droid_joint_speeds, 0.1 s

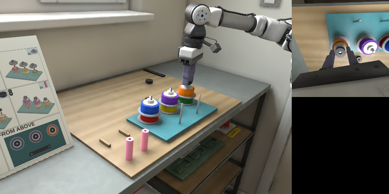R joints 71 94 -78 127 101 -97 -135, 612 -52 106, -1 -1 -100, -21 98 0, 37. Torso joints 563. Base. Camera 185 676 404, 59 -70 -41, -74 -67 7

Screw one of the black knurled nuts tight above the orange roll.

[0.01, 0.01, -0.01, 0.02, -0.03, 0.02, -0.08, 0.80, -0.001, 0.000, 0.000, 0.00]
